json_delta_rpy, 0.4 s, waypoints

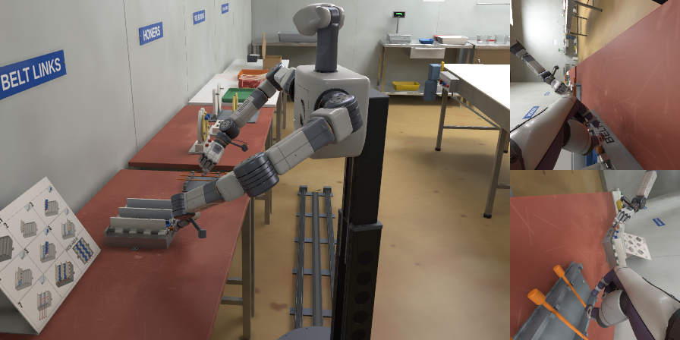R 416 -450 65, 53 -17 -83, 31 95 0, 7, tips 15 31 124, 15 63 125, 6 43 74, -10 40 66, -21 40 59. L 553 4 50, 47 -49 -73, 72 69 -1, 3, tips 16 -34 124, 15 -61 125, 6 -43 74, -10 -40 66, -21 -39 59. Base. Camera 610 1558 848, -19 -91 -36, -98 20 0

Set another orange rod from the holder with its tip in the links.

{"right": {"position": {"x": 0.0, "y": -1.4, "z": -28.0}, "rotation": {"roll": 0.0, "pitch": 0.1, "yaw": 0.0}, "thumb": {"thumb_x": -0.2, "thumb_y": -0.3, "thumb_z": 0.0}, "index": {"index_x": 0.3, "index_y": -0.2, "index_z": -0.2}, "middle": {"middle_x": -0.4, "middle_y": 0.1, "middle_z": -0.4}, "ring": {"ring_x": -0.1, "ring_y": -0.1, "ring_z": -0.3}, "little": {"little_x": -0.5, "little_y": 0.1, "little_z": -0.5}}, "left": {"position": {"x": 4.3, "y": 0.2, "z": -0.2}, "rotation": {"roll": 0.1, "pitch": -0.2, "yaw": 0.1}, "grip": 0.13, "thumb": {"thumb_x": -4.9, "thumb_y": 9.0, "thumb_z": 1.3}, "index": {"index_x": -0.4, "index_y": -0.3, "index_z": 0.0}, "middle": {"middle_x": -0.1, "middle_y": 0.0, "middle_z": -0.2}, "ring": {"ring_x": -0.1, "ring_y": -0.2, "ring_z": 0.1}, "little": {"little_x": 0.1, "little_y": 0.0, "little_z": 0.6}}, "base": {"forward": -0.1, "left": -0.1, "turn_left": 0.0}}
